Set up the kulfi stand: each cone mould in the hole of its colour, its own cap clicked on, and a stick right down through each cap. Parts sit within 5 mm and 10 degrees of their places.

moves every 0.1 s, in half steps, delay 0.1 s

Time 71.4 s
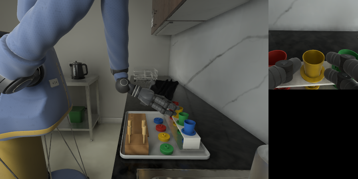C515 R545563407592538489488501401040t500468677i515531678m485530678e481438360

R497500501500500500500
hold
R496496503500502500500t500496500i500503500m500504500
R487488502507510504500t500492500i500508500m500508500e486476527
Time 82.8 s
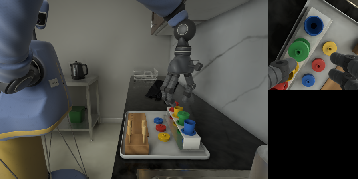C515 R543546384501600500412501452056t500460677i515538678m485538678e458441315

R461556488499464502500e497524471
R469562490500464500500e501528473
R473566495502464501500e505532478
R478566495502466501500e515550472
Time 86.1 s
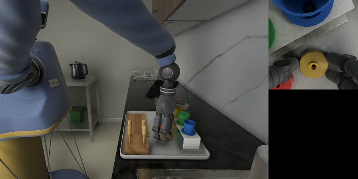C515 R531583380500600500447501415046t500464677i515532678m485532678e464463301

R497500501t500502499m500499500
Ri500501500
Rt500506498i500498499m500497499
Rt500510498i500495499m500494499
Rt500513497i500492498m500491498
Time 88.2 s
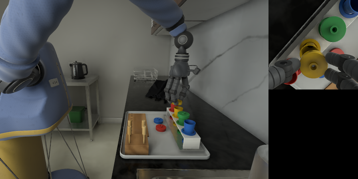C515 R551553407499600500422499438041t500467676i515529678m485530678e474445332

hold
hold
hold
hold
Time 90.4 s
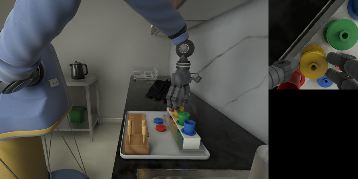C515 R553561406500600500421500439046t500464676i515532678m485533678e477449331

Rt500498500
hold
R496496503
hold
hold
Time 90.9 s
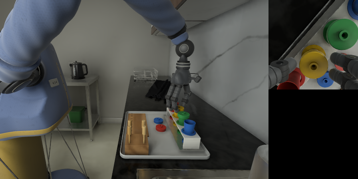C515 R553561406500600500421500439056t500460676i515538678m485539678e477449331

hold
R496470500500496500500
R488446498500492500500e481474501
R462440491500484500500
R435456481500474500500
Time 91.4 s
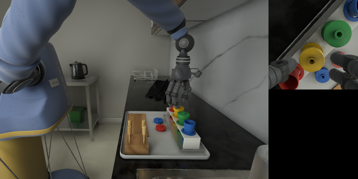C515 R551554405500600500424500435056t500460676i515538678m485539678e474446331

R425496474500470500500
R427538475500468500500
R444572482499472502500e494528460
R456584488499476502500e506534472
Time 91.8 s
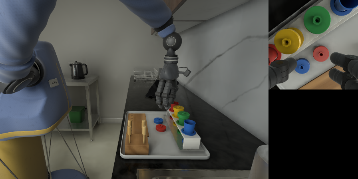C515 R536557400501600500440501420056t500460676i515538678m485539678e466444320

R472578494499486502500e515538481
R483562498e516536486
R491534500e511522492
hold
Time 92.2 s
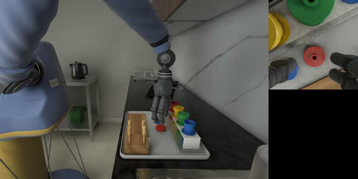C515 R532573399500600499447500415056t500460676i515538678m485539678e468451317

hold
hold
R500518500
R500538500
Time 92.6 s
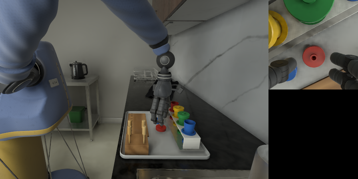C515 R531573399500600500447500415056t500460676i515538678m485539678e469451316

R497540501502500501500
R496530503e514536487
R496518503e514538487
R497514501e513536489
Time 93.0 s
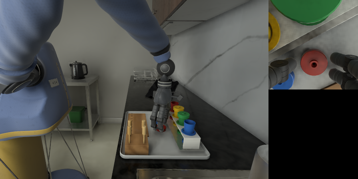C515 R531581398500600500447500415056t500460676i515538678m485539678e471457315

Re508522493
hold
hold
hold
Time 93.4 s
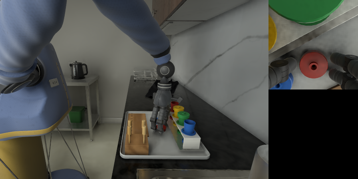C515 R531583398500600500447500415056t500460676i515538678m485539678e473461314

R496498503
R496500503
R499500502
R499500502
Ri500501500
Ri500501501
Rt500504500i500497500m500496500
Rt500505500i500496500m500495500
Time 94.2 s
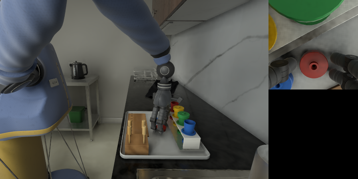C515 R531583398500600500447500415056t500460676i515538678m485539678e473461314

hold
Rt500505500i500495500m500495500
Rt500505500m500495500
Rt500505500i500495500m500495500
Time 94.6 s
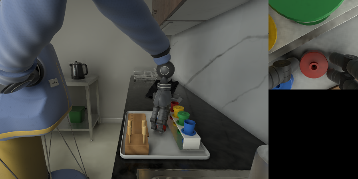C515 R532583398500600500447500415049t500464677i515536678m485535678e473461314

Rt500505500m500495500
Rt500501500i500495500m500501500
Ri500496500m500500499
Rt500502499i500501500m500499499
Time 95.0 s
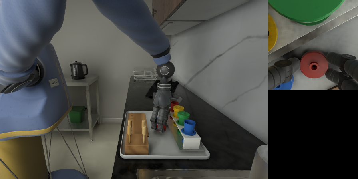C515 R532583399500600501447501415044t500466677i515531678m485533678e473461313

Rt500506498i500498499m500495499
Rt500511497i500495499m500493499
Rt500513497i500492499m500491499
hold
Rt500510497i500492498m500491498
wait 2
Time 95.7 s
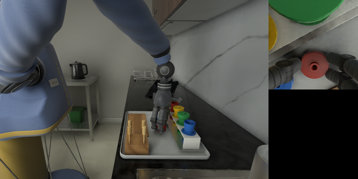C515 R532583398500600500447500415040t500469676i515531678m485532678e473461314

R498474504500504500500
R499444506500508500500
R506420514500514500500
R513410523500520500500
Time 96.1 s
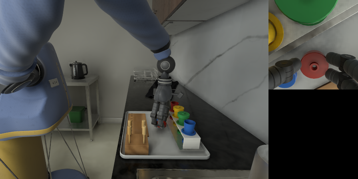C515 R532576399500600500443500418040t500468676i515530677m485532678e472459314

R524412535498524499500e500460538
R532420546498526499500e510462553
R539430559500526500500e521470563
R542444565500524500500e521462577
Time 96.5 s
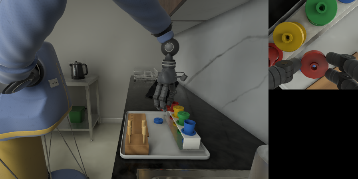C515 R538558407500600500430500429040t500468676i515530677m485532678e471450321

R547460570500518500500e521456593
R549472574500512500500e527474589
R541494563500508500500
R528516545
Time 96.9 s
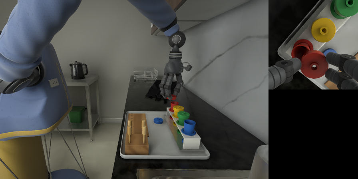C515 R548551422499600500421499438040t500468676i515530677m485532678e476442339

R514516521
hold
hold
hold
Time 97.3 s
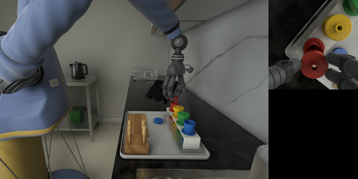C515 R551554425499600500421500439040t500468676i515530677m485532678e480444345

R505510496499498497500
R513524489
R510526490
R502518496
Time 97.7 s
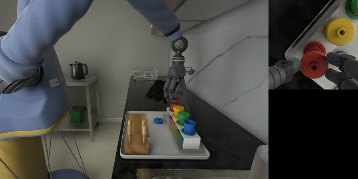C515 R553557424500600500421500438040t500468676i515530677m485532678e480446344

R496512503
R495510504
R496510503
R499510502
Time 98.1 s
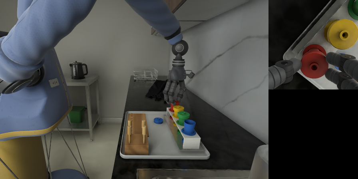C515 R553560424500600500421500438040t500468676i515530677m485532678e482448344

R499506502
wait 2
R497500501t500505499i500497499m500495499
R497496501t500501500i500500501m500500501
Rt500499500i500501500m500502500
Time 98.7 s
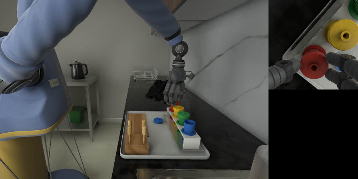C515 R553561424500600500421500438041t500468676i515530677m485532678e482448343

Rt500497500i500503500m500503500
Rt500496500i500504500m500504500
Rt500494500i500506500m500505500
hold
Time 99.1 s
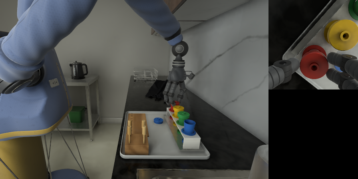C515 R553561423500600500421500438047t500465676i515533678m485535678e482448343

hold
R495470502500496500500
R487446500500492500500e481472501
R462440491500484500500e467462485
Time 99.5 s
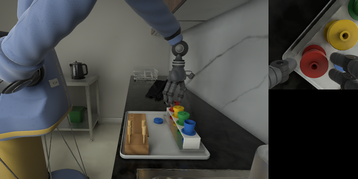C515 R553561423500600500422500438055t500461676i515538678m485538678e481447343

R435456481500474500500
R424496478500470500500
R428540478500468500500
R443574483499472502500
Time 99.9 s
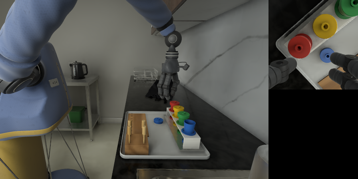C515 R544551421501600500431501427056t500460676i515538678m485538678e473441336

R456584490499476502500
R472578494e517536484
R483562498500496500500
R491534500
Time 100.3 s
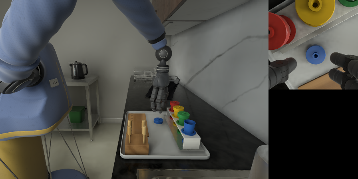C515 R533567417501600500447500415056t500460676i515538678m485539678e475447330

hold
hold
hold
R497520501
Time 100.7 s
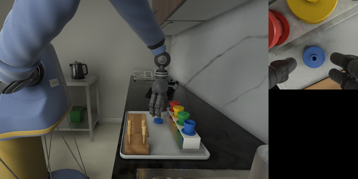C515 R532573417501600500447500415056t500460676i515538678m485539678e476450330

R497540501
R497542501
R498528504
R496518503
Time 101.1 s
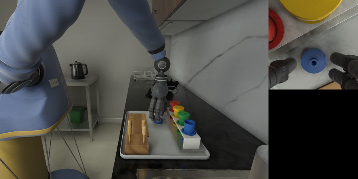C515 R531579417500600500447500415056t500460676i515538678m485539678e479453330

R496512503
R497506501
hold
R499500502
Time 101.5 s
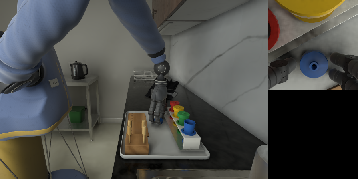C515 R531583417500600500447500415056t500460676i515538678m485539678e480455330

hold
Rt500504500i500497500m500496500
Ri500496500
Rt500504500
Rt500505500i500496500m500495500
Ri500496500
Rt500505500i500496500
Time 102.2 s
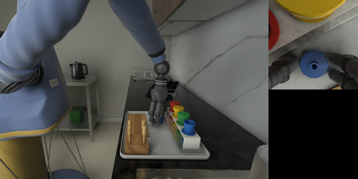C515 R531583417500600500447500415051t500463676i515534678m485538678e480455330

Rt500505500i500496500m500500501
Rt500505500i500496500m500501500
Rt500502499i500499500m500498499
Rt500505498i500497499m500494499
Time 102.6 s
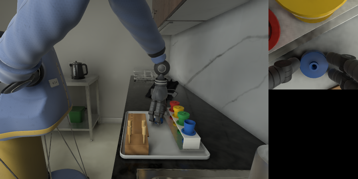C515 R532583417500600500447500415046t500466677i515531678m485537678e480455330

Rt500509497i500494498m500491498
Rt500510497i500493498m500492499
Rt500510498i500491499
hold
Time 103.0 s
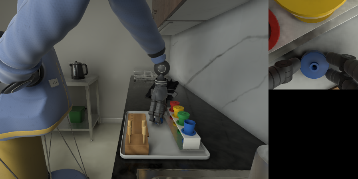C515 R531583417501600500447500415041t500468676i515530677m485532677e480456330

hold
R498468499t500510498i500491498m500495499e489484499
R499436497e478468495
R506408489500512500500e468462488
R510400476500528500500e466466482
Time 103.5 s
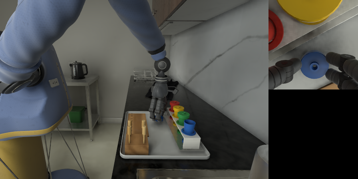C515 R532577416501600500447500415040t500469676i515530678m485532677e477452329

R520404458500546500500e466474475
R528416443499558502500e470484471
R534434432499564502500e475494471
R538448425499566502500e480502469
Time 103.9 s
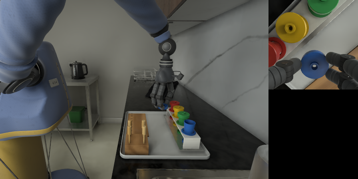C515 R536558408500600500424501435040t500469676i515530678m485532677e469445324

R540462420498566499500e485510469
R541476418498564499500e491514470
R543490414497564501500e493516474
R544500412497564501500e491502486
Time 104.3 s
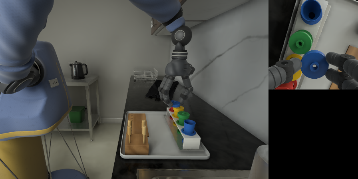C515 R545550391500600501402500478040t500469676i515530678m485532677e465446316

R536518424496552498500e494504490
R526524446496540498500e502516488
R512518473498522499500e506518492
hold
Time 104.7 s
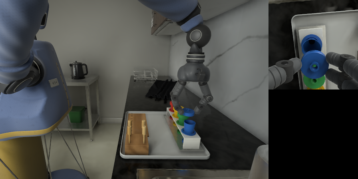C515 R553553374499600500402499518040t500469676i515530678m485532677e463448313

hold
hold
R496512491
R494524481
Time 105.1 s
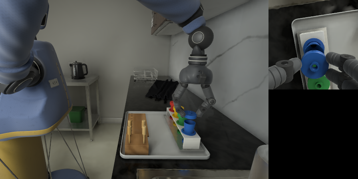C515 R553554373500600500402500521040t500469676i515530678m485532677e463448313

R494526486
R496516495
R498512504
R498510504
